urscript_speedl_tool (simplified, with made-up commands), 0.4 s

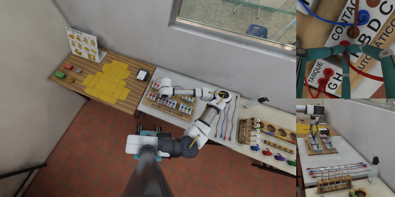R 131 976 384, 0 100 0, -39 0 -92, 4, tips 0 -8 199, 6 4 200, -8 6 199. Base. Camera 1058, 0 93 36, 100 0 0

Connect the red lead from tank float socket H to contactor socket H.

speedl(in_tool([0.000, 0.000, 0.000, 0.00, 0.00, 0.00]), a=5)
rq_move(237)
set_thumb([0.000, -0.023, 0.000])
set_index([0.018, 0.013, 0.001])
set_middle([-0.015, 0.016, 0.001])
set_base([0.000, 0.000, 0.000])
